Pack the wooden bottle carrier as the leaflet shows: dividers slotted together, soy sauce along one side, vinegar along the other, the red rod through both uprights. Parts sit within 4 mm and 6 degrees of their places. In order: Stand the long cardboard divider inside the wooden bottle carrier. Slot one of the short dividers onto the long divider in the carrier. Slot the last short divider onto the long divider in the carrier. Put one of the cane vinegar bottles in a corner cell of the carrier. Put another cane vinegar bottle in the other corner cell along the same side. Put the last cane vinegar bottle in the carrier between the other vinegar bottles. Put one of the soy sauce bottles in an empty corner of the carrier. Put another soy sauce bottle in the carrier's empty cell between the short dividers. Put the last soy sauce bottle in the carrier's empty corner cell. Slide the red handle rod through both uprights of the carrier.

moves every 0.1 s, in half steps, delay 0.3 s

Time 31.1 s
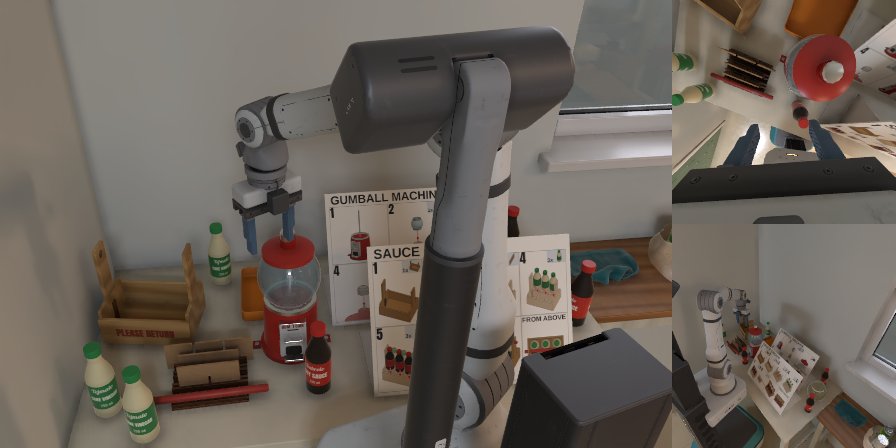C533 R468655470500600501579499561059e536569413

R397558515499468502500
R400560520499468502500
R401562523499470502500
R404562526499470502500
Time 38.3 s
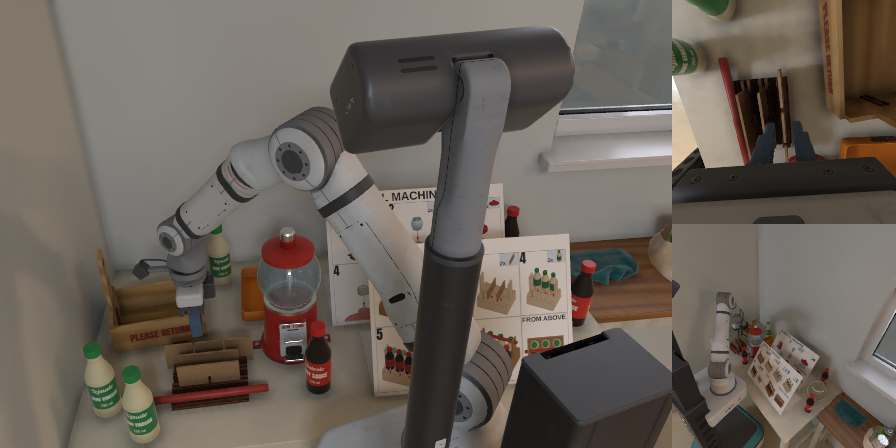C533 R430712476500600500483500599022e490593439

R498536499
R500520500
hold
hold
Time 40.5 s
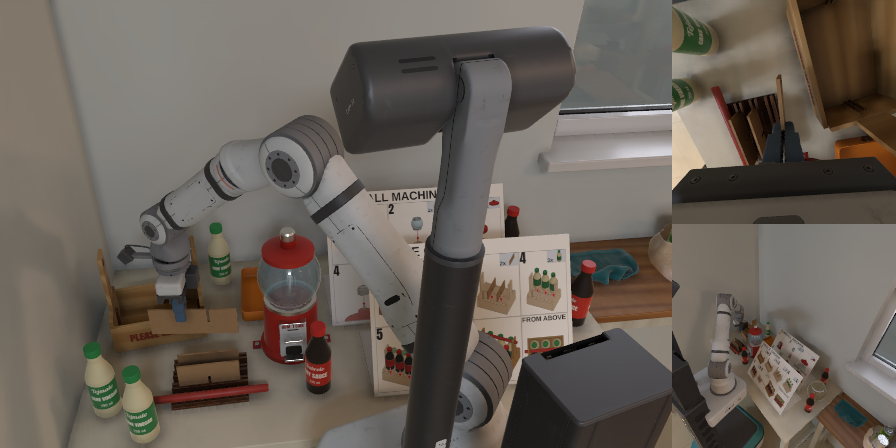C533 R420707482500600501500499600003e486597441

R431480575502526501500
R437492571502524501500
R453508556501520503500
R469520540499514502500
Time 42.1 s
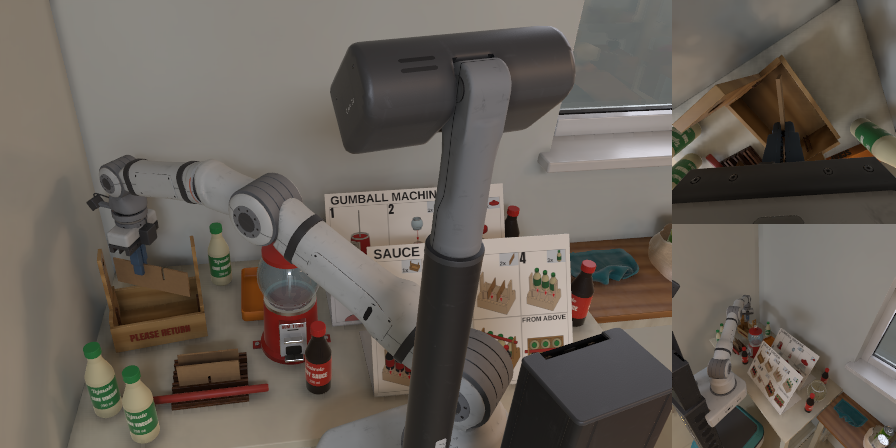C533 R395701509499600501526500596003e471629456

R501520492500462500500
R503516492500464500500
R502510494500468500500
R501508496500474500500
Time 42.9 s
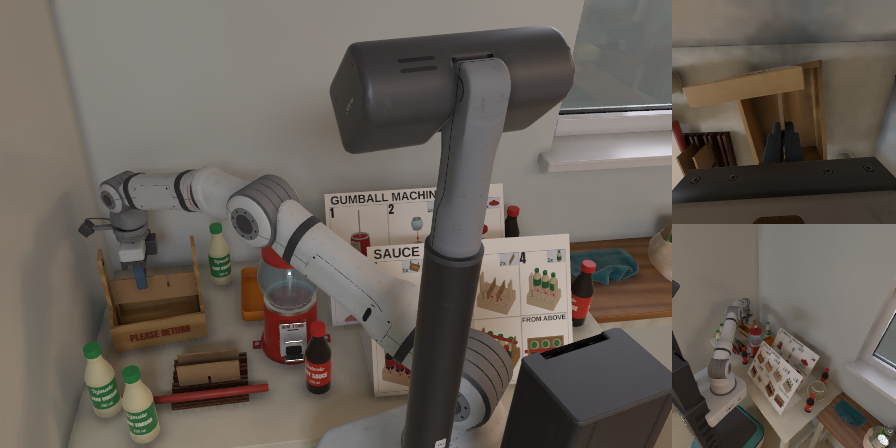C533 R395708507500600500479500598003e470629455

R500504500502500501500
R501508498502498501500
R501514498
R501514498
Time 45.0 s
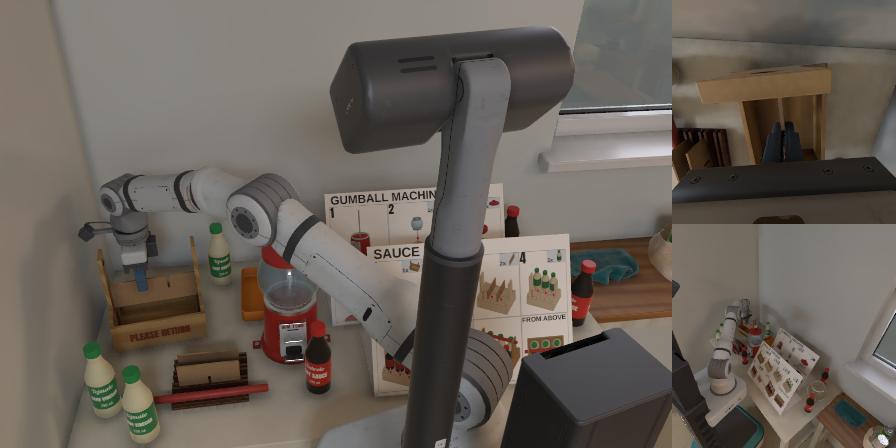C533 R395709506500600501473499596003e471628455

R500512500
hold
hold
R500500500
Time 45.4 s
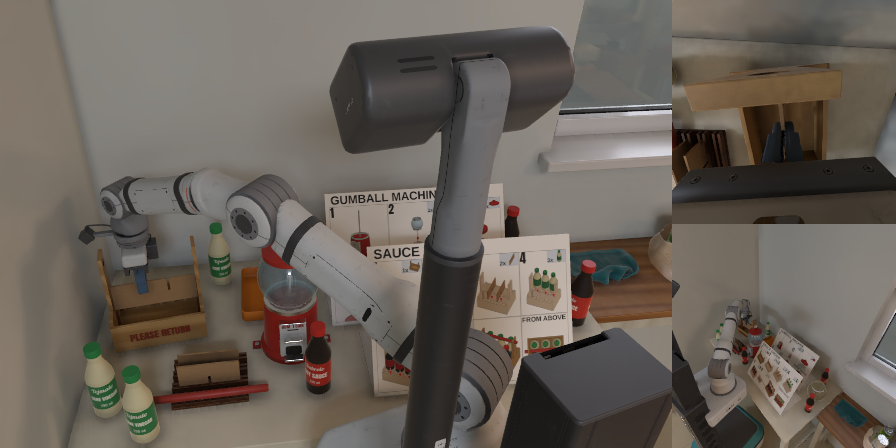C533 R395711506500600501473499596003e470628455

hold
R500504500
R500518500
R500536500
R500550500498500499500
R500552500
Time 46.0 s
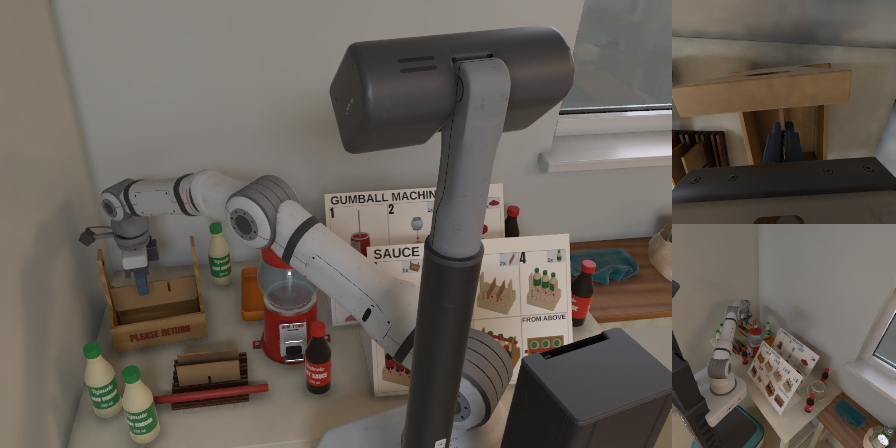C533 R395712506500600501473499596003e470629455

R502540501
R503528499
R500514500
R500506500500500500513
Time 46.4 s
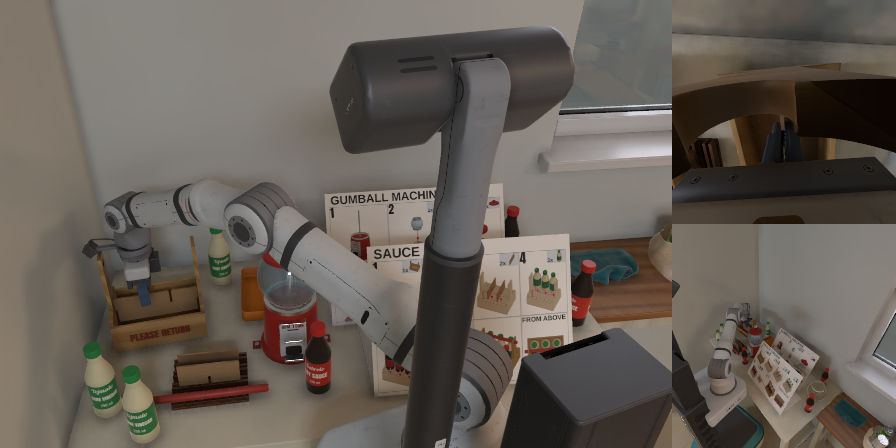C533 R395720506500600500473500596003e469633456

hold
hold
hold
hold
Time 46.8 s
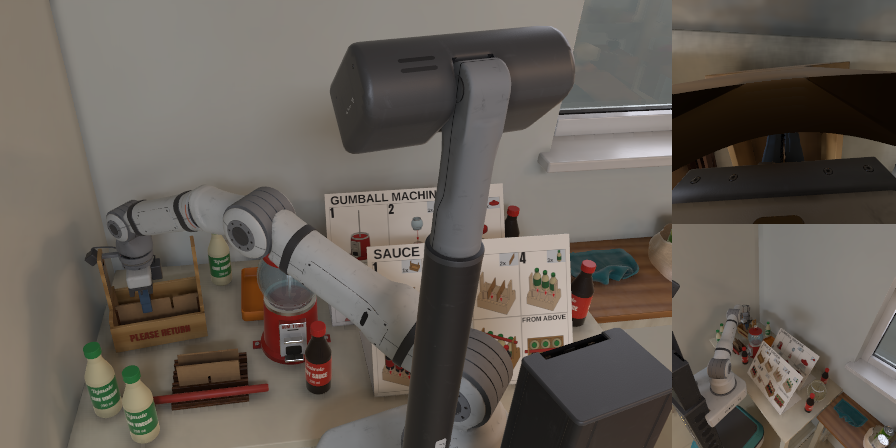C533 R395724506500600501473499596004e468635457

hold
R500478500
R501456498500500500506
R504438495
R512436489
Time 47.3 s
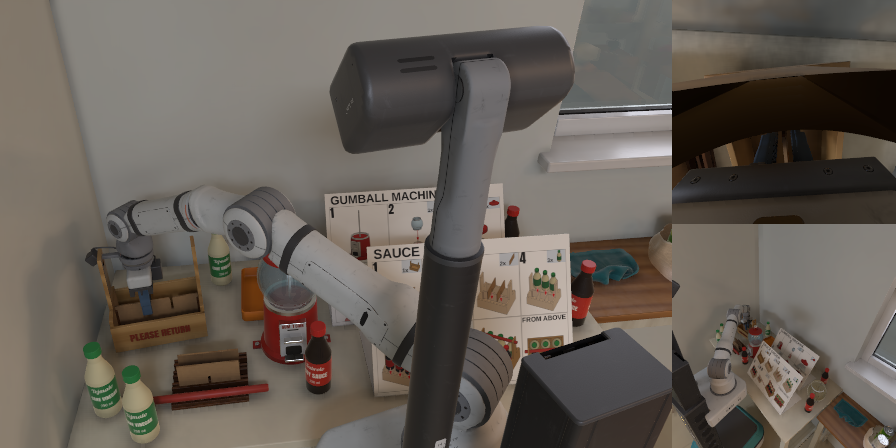C533 R395724506500600500473500596016e468635457

R533440471
R558448450
R576462434500504500500
R585476428500506500500
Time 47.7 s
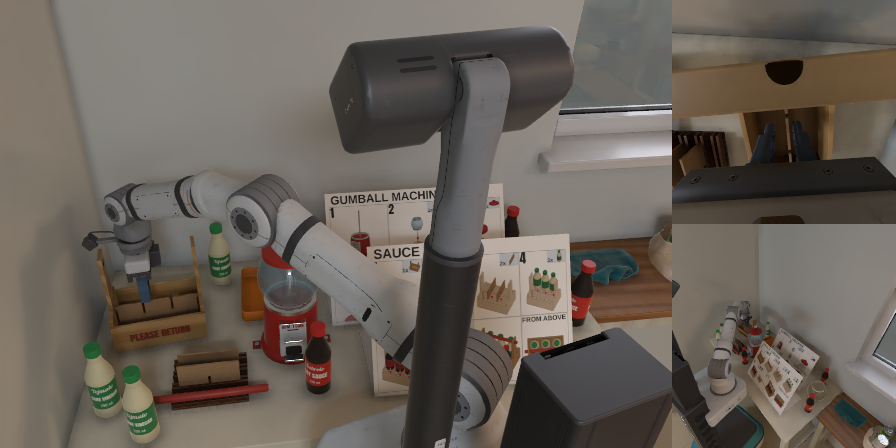C533 R397713505500600501473499596022e470628455

R589488427500508500500
R592494426500508500500
R592504426498508499500
R591514428498508499500
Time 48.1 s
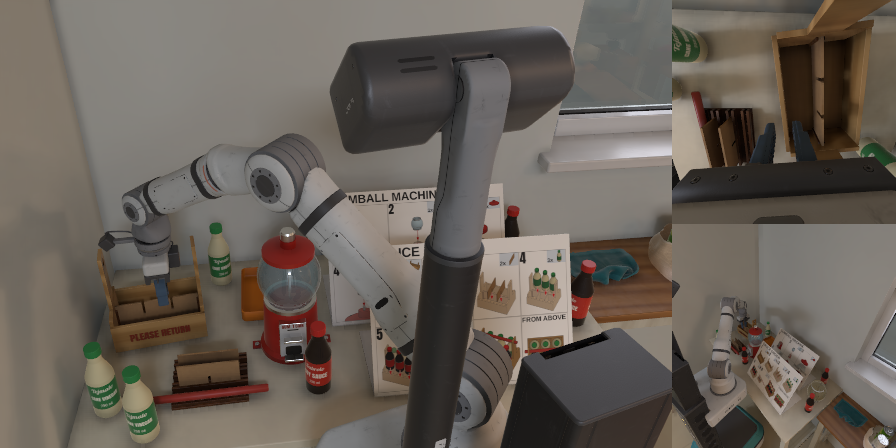C533 R412706492499600501476499597022e480607447

R586530435499508497500
R577540444499506497500
R556544460
R536540475
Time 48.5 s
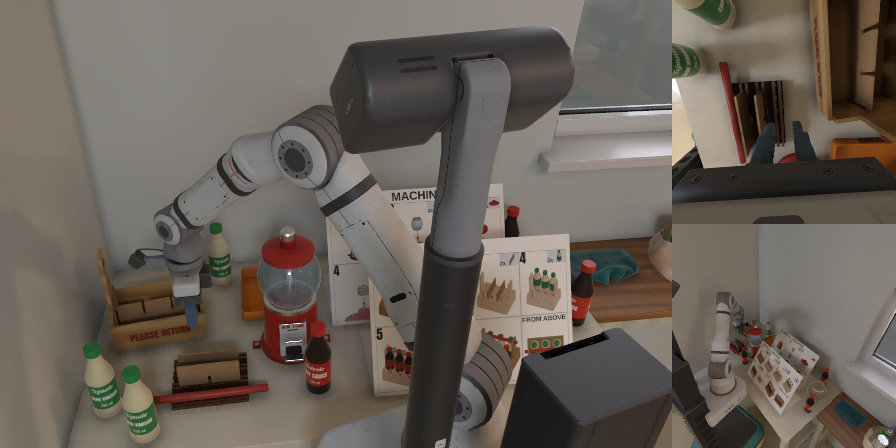C533 R430707477499600501482499598022e492592438

R517524487500500500500
R506510496
hold
hold
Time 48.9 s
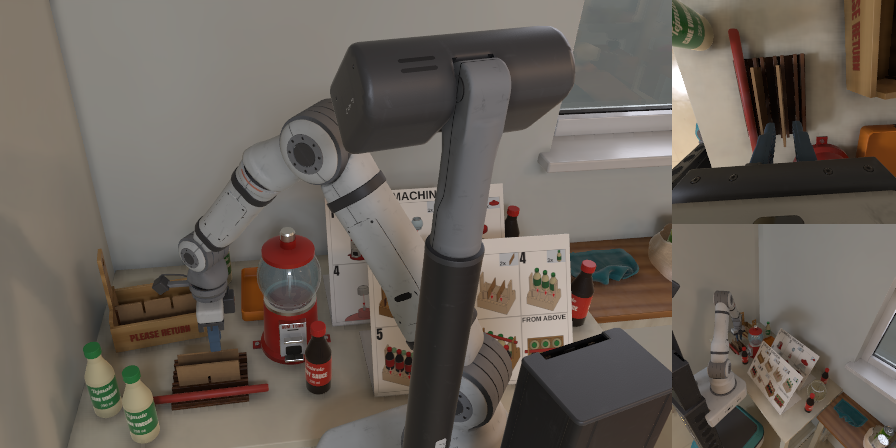C533 R440716469499600500483500599022e495589436

R500520500
R499540502500502500500
R499548502
R499538502
R502522501
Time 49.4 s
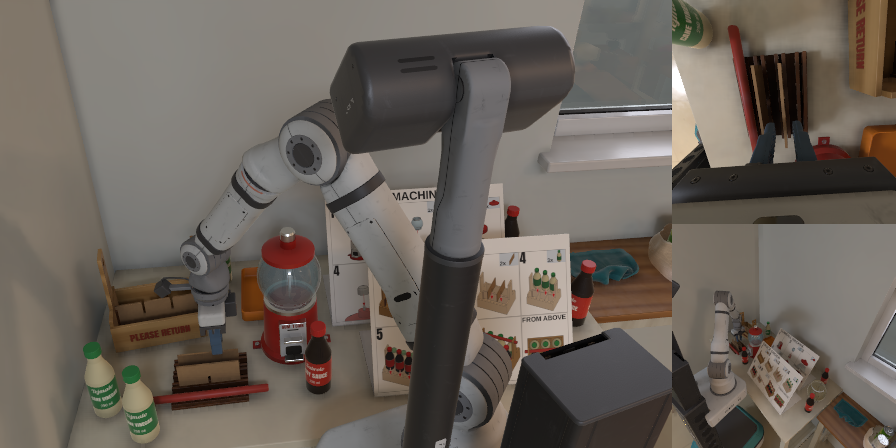C533 R440717469499600501483499599022e494589436

hold
hold
R500498500501500498478
hold
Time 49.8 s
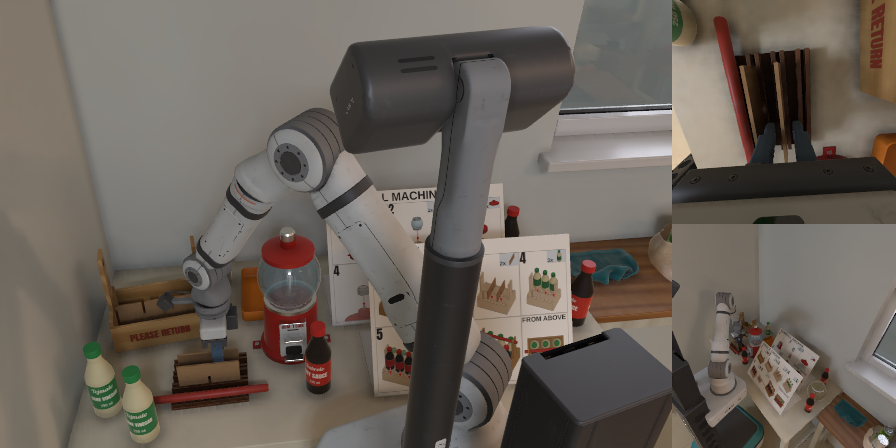C533 R440725469499600500484500599022e490593439

R500500500500500500500
R501500498
hold
hold
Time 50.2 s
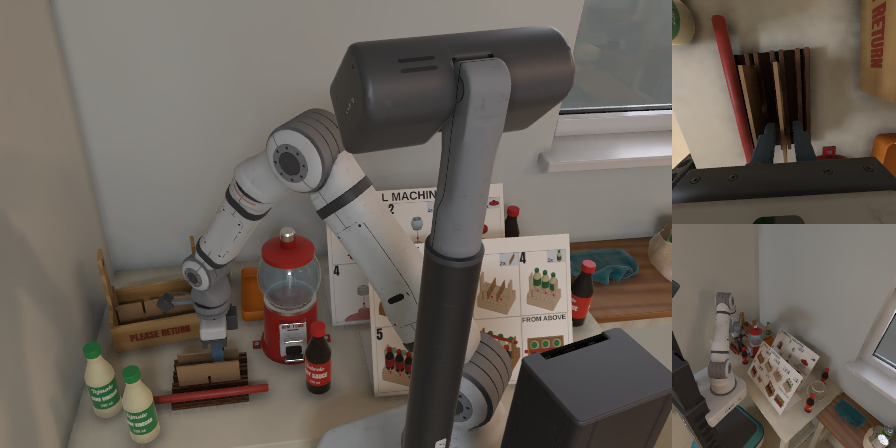C533 R440725469500600501484499599017e490593439

hold
hold
R500480500
R499460502500504500500
R494448504500516500500
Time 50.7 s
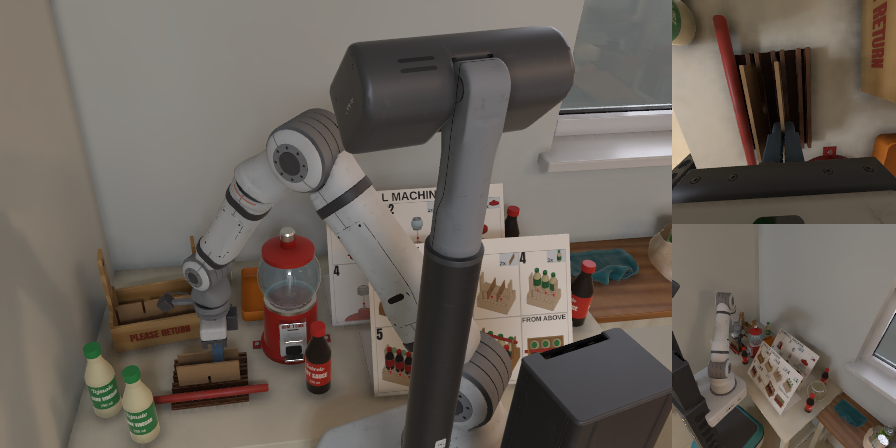C533 R441725469500600501484499599003e490593439

R488452509500528500500
R481454517500536500500
R478456522500538500500
R472460526500540500500
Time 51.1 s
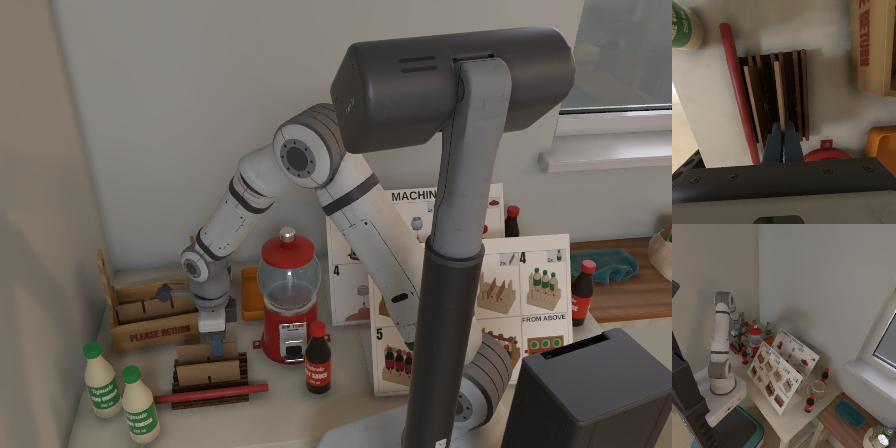C533 R440719470500600501489499599003e493590437

R469464529500540500500
R466468530500540500500
R466468530500540500500
R465472532500540500500
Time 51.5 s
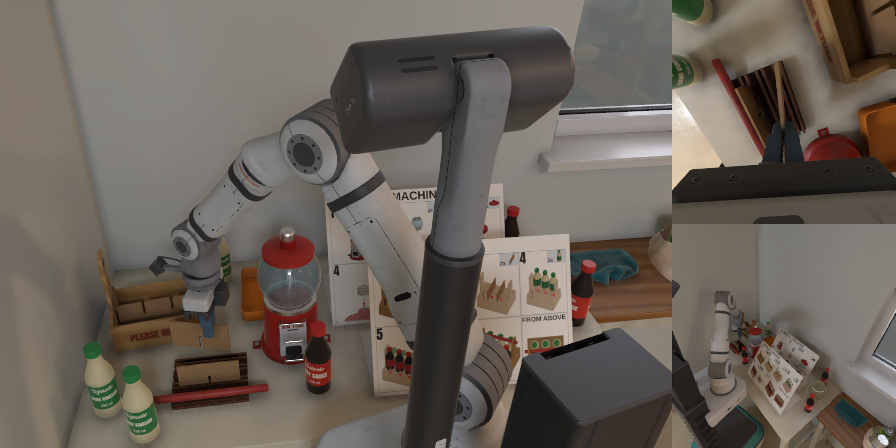C533 R436710474500600501515499599003e495589436

R465474534500538500500
R464478536500538500500
R463480538500540500500
R463486540500540500500
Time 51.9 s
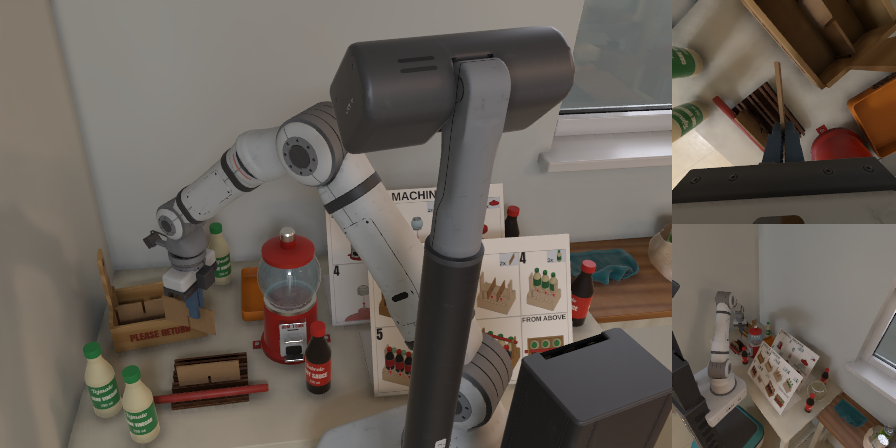C533 R429704480500600501542499591003e493591438

R465492541499540502500
R464498542499540502500
R466504543500540500500
R466512543500538500500
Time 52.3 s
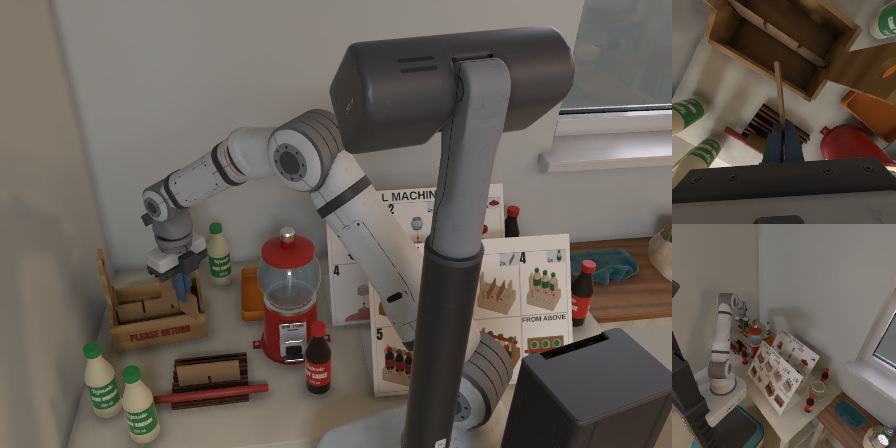C533 R422699488500600500566499575003e489596442

R466518541502538501500
R472524539502538501500
R477528534500536500500
R485526524500530500500
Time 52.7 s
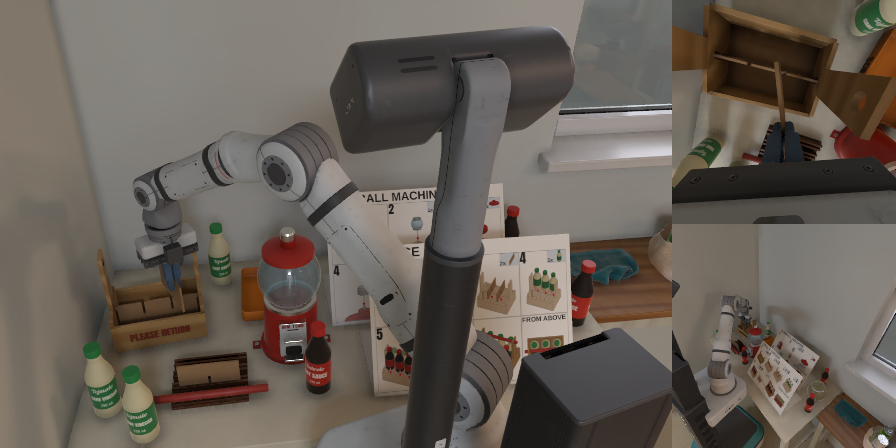C533 R415700497500600500584500554003e484603448

R490520516500522500500
R495510507
hold
hold
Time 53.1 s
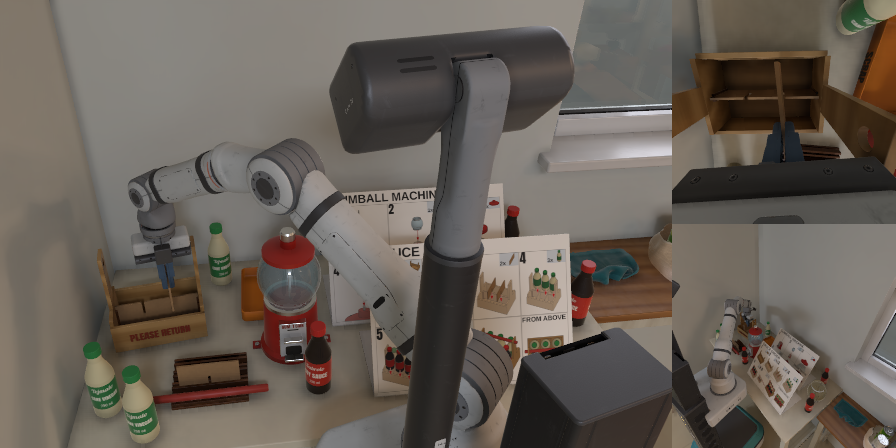C533 R410706504500600500595500532003e480612453

R501500498
hold
hold
R500502500502500501500
R502506501
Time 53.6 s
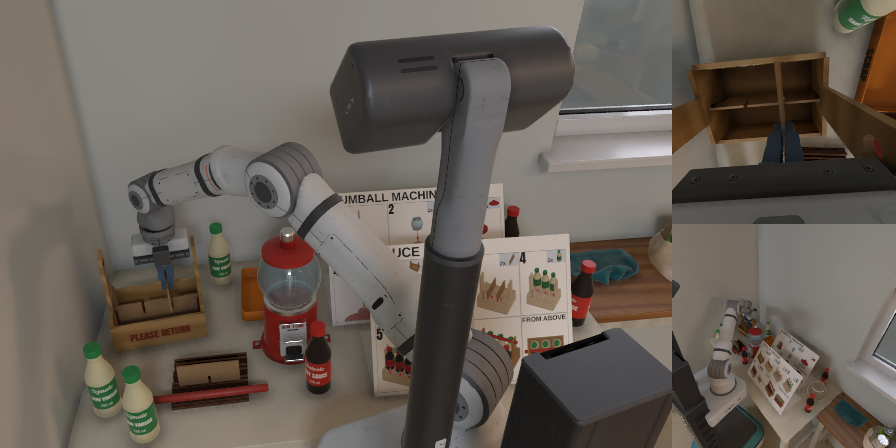C533 R410707505500600500596500527003e479613453

R502510501
R502512501
R500512500
R500510500
R500506500
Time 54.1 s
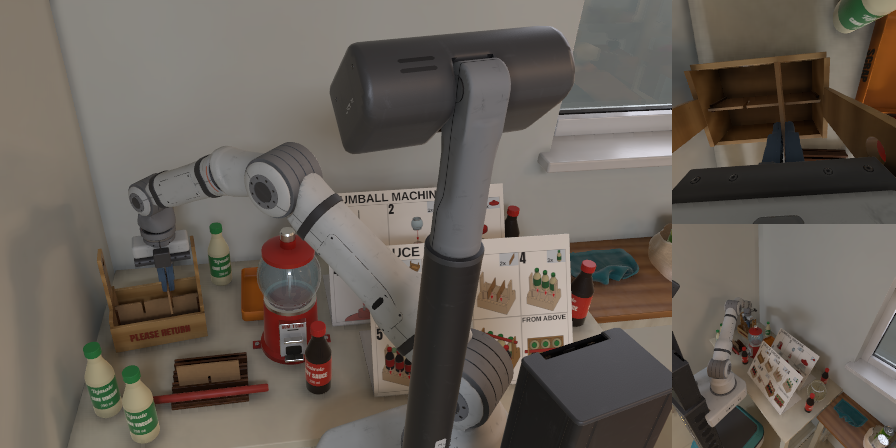C533 R410708505500600501596500527003e479613453

hold
hold
hold
R498512499
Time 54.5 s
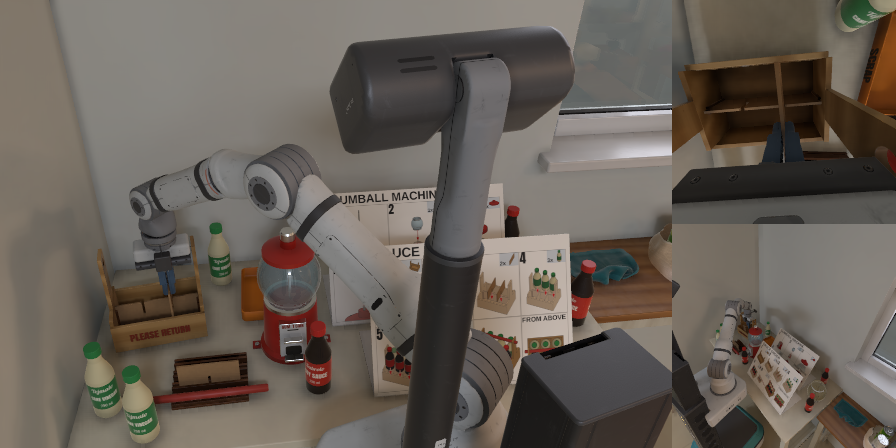C533 R410710505500600501596500527003e479614454

R498524499
R500528500
R500522500
R500518500
R500516500
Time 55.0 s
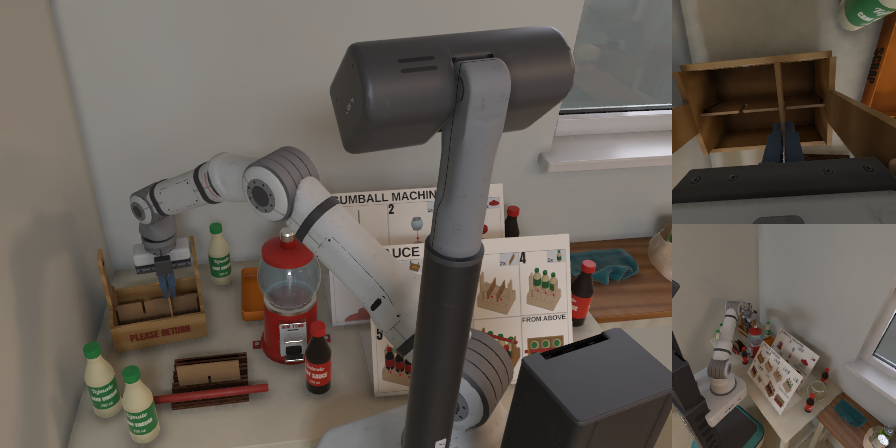C533 R409714505500600501596500527003e478615454

hold
R502502501
hold
R500500500
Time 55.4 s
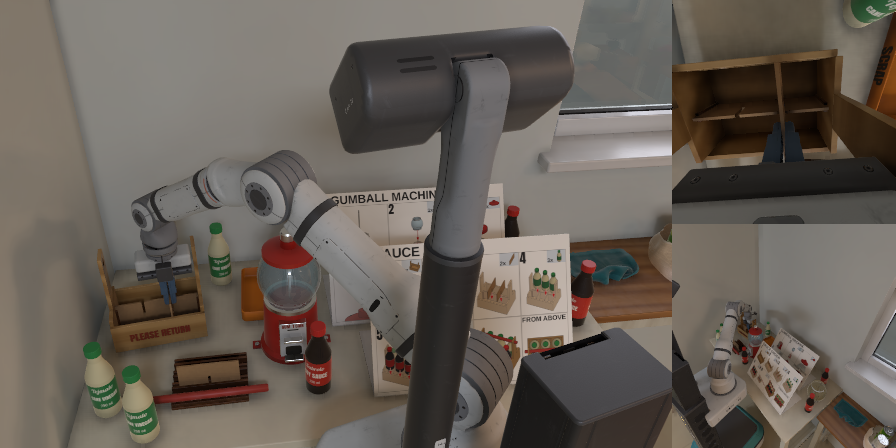C533 R409717505500600501596500527003e477617455

R500502500
R500518500
R500532500
R500536500
R500526500
R500514500
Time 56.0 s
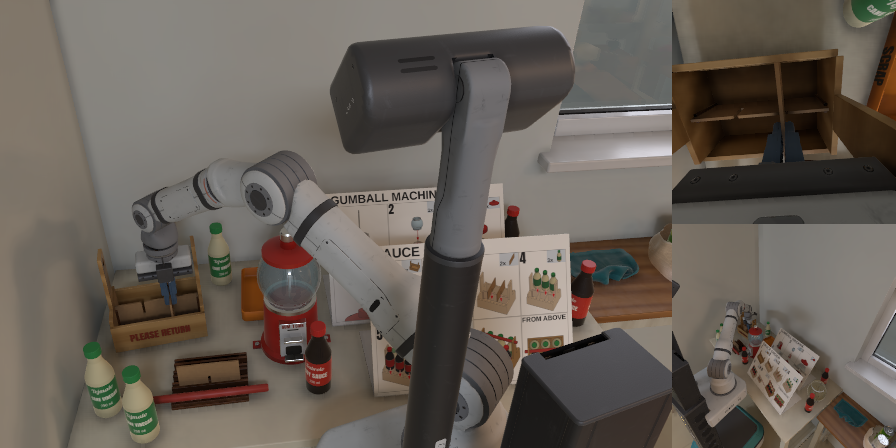C533 R410718505500600501596500527003e477618455

R500506500502500501513
R500502500
hold
hold
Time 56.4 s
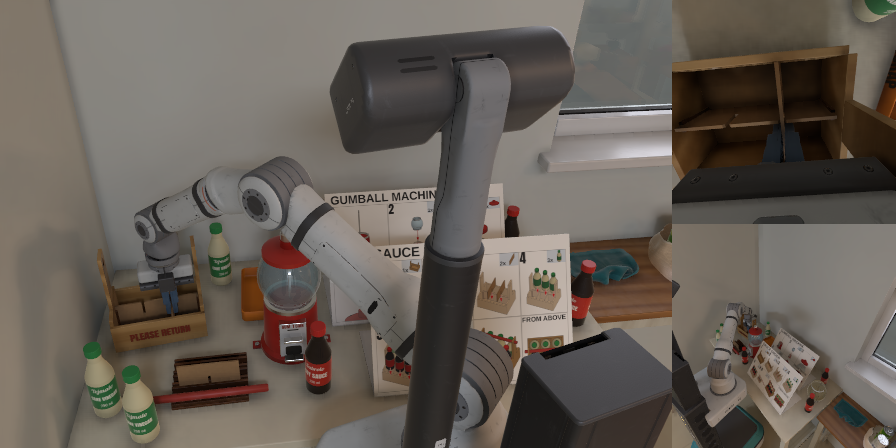C533 R409724505500600501596500527003e475621456

hold
hold
R500480500
R500458500500500500506
R498440499499496502500
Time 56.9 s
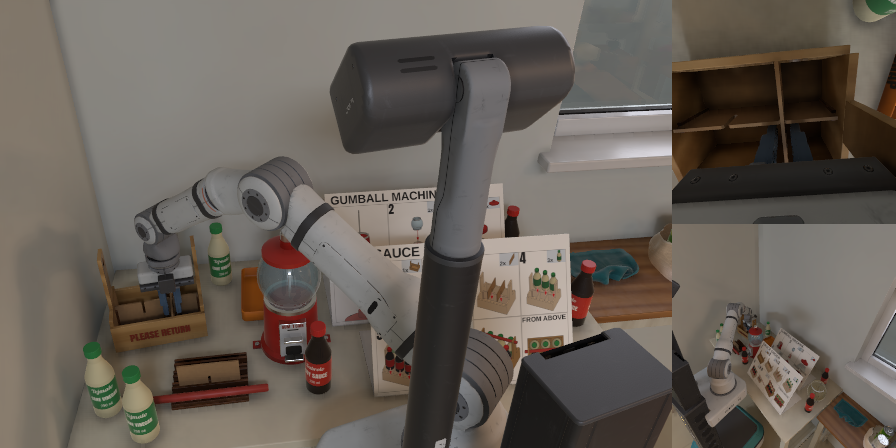C533 R409725505500600502596500527016e475621456

R499438497500490500500
R497440490500480500500
R497440478498470499500
R503444467498464499500
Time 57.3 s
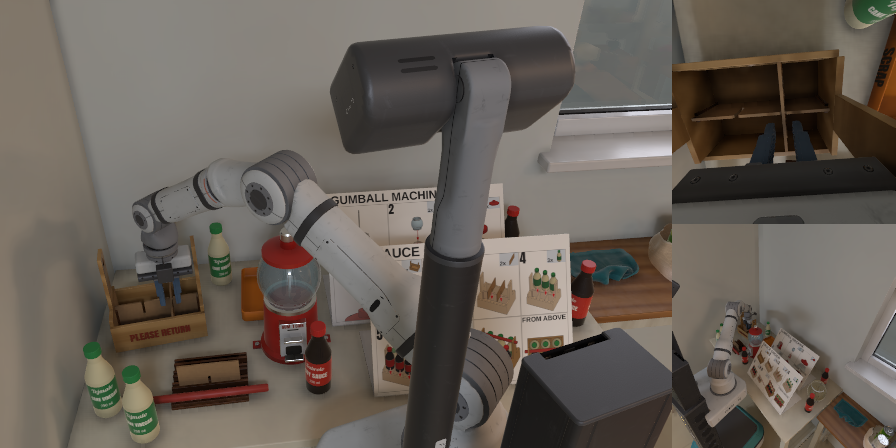C533 R409716505499600502596500529022e477617455

R512450460500462500500
R519458452500460500500
R524466445500460500500
R529474442500462500500
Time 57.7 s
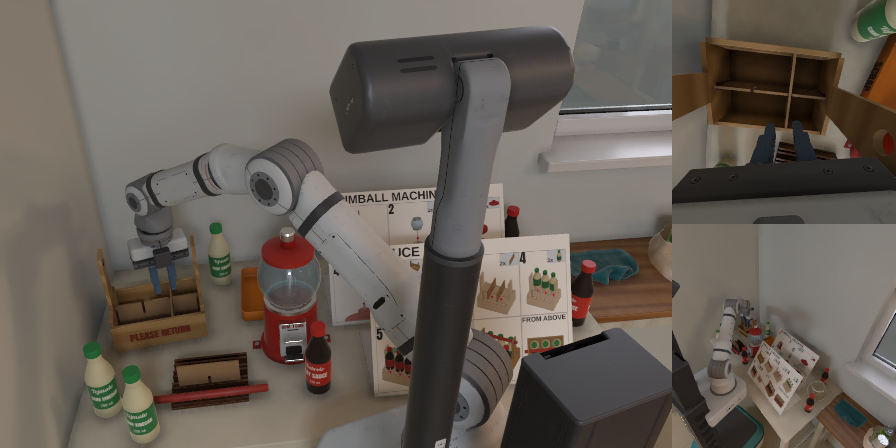C533 R409704500499600501588500548022e480611451

R533480442500462500500
R535486442500462500500
R537492443500462500500
R541500444499462497500
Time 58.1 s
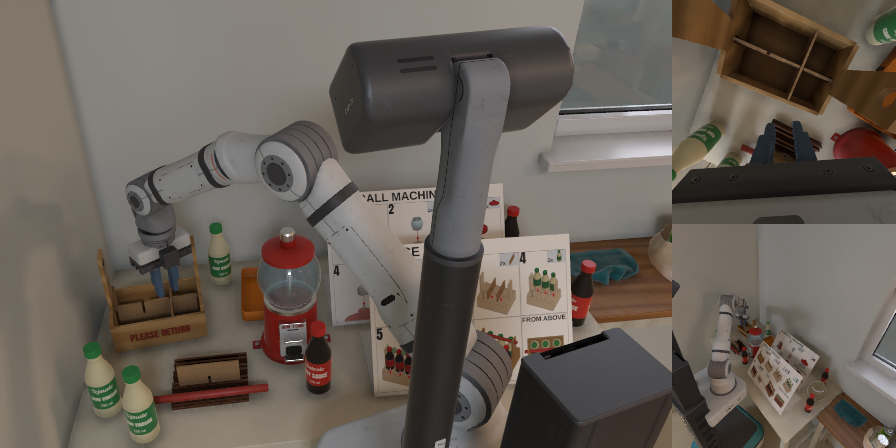C533 R414698489499600501571500570022e485600444

R542506447499460497500
R543514449500460500500
R544520452500462500500
R547526457500462500500
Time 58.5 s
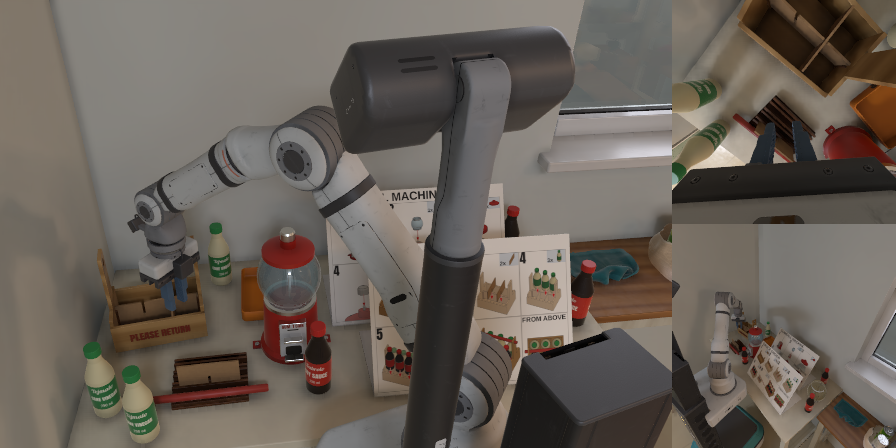C533 R422697478499600501549500587022e491592437

R546532461500462500500
R544536465500462500500
R544542467500462500500
R538546475501462498500
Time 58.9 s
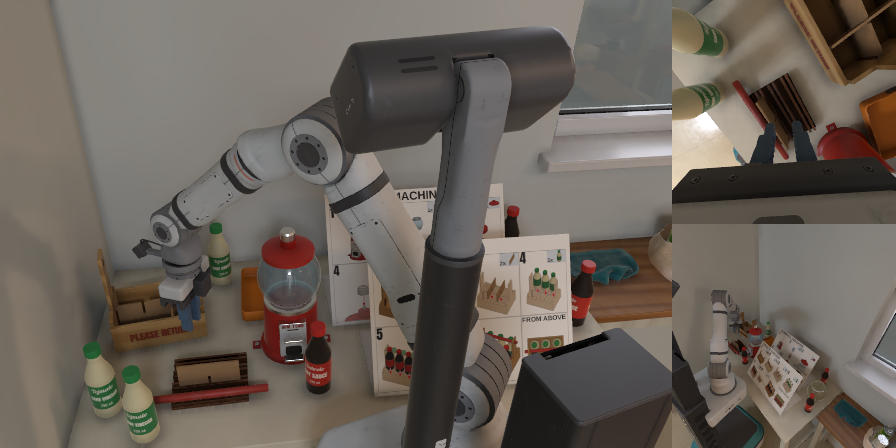C533 R431702468499600501523500597022e496587432

R533548484501466498500
R524542492498472499500
R515532495498480499500
R507516498500490500500
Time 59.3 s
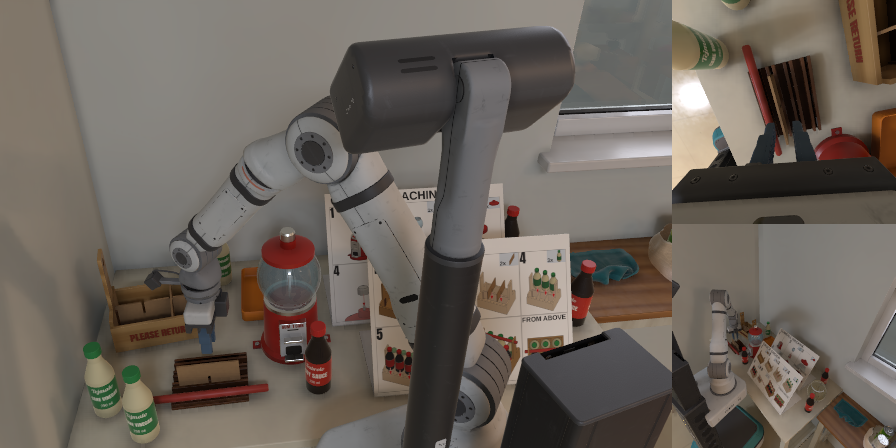C533 R439710462499600501496499600022e497585430

hold
hold
R502500501500500500500
R500500500
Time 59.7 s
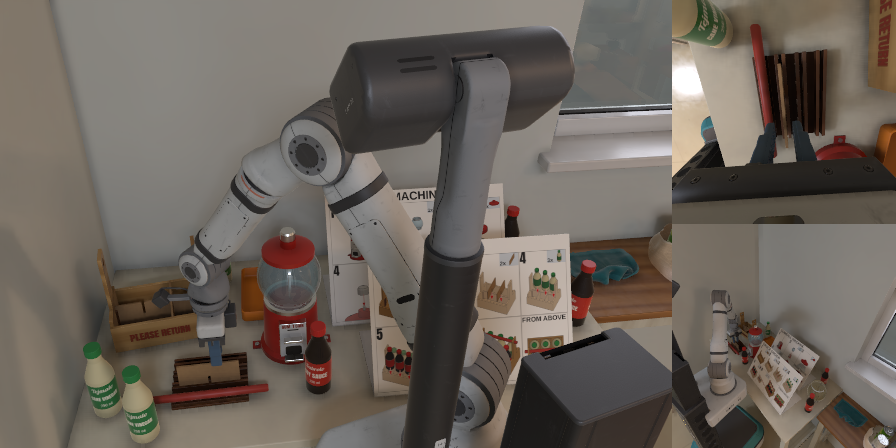C533 R441716461499600500484500599022e495587432

R500510500
R499530502
R501546503
R501546503
R500530500
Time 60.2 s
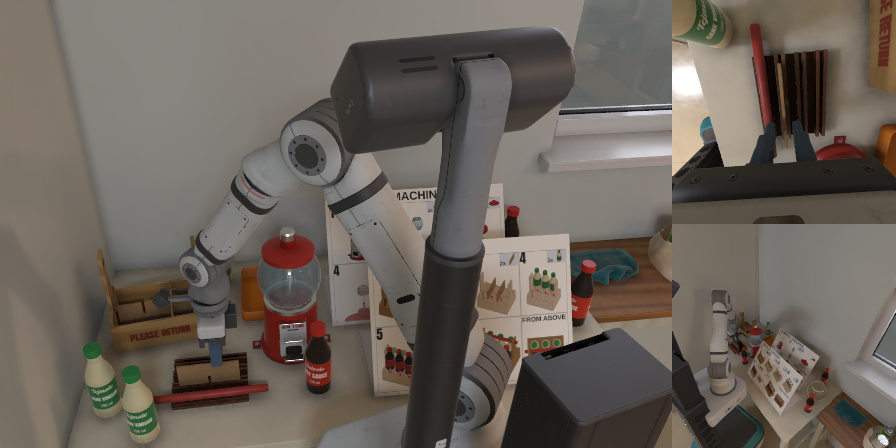C533 R442717461499600500484499599022e495587432

R500514500
hold
hold
R500500500500500500478
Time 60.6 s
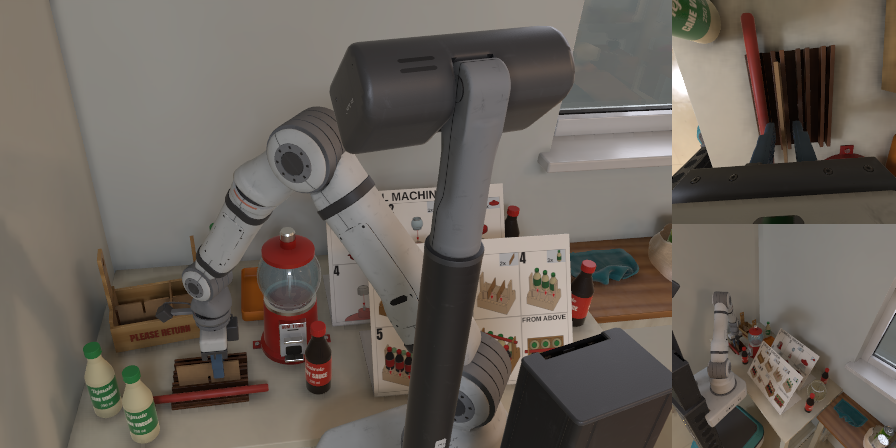C533 R442725461499600500484500599022e491591435

hold
hold
hold
hold
hold
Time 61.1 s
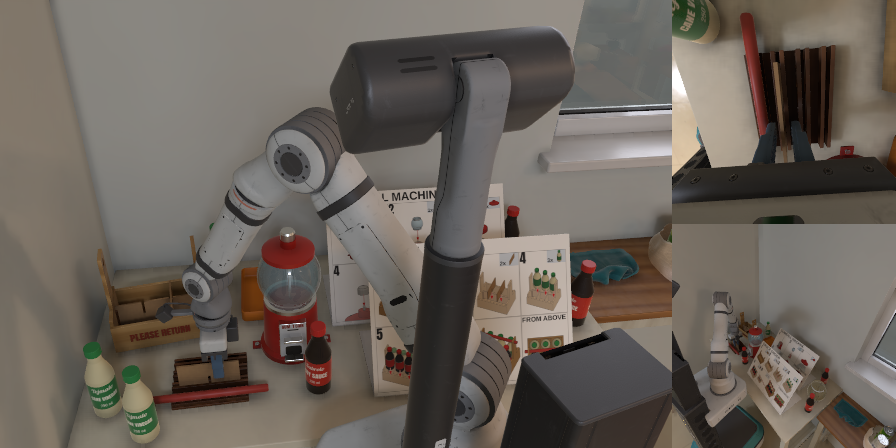C533 R441726462499600500484500599014e490591435

hold
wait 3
R500478500
R500458500500504500500
R494444506500514500500
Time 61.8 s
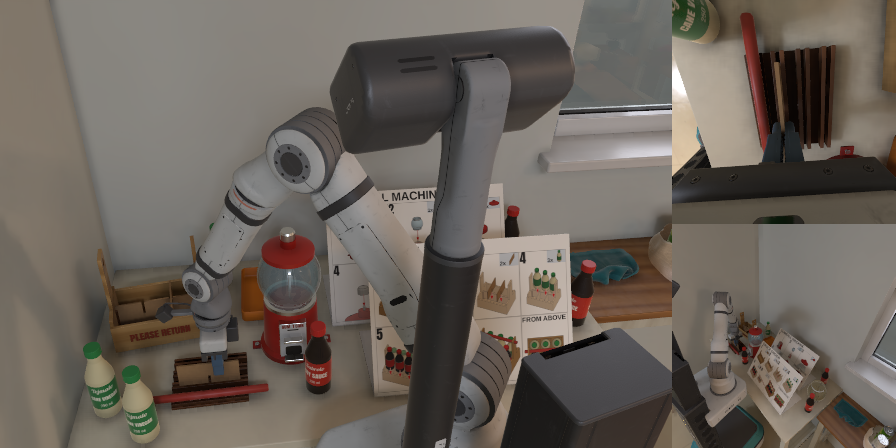C533 R441726462499600500484500599003e490591435

R485444514500528500500
R473446522500536500500
R467448529500538500500
R460452535500540500500
